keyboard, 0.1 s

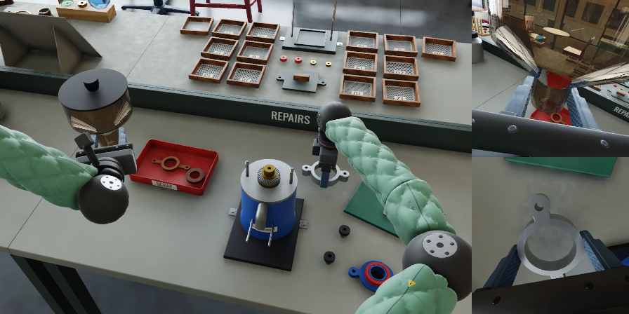R 227 967 858, 0 100 0, -23 0 -97, 83. L -300 646 692, -19 16 97, 98 0 20, 47. Base. Camera 1016, -3 72 69, 100 4 0

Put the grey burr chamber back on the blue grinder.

R> a4 r21 s3 x10 L> s1 x10
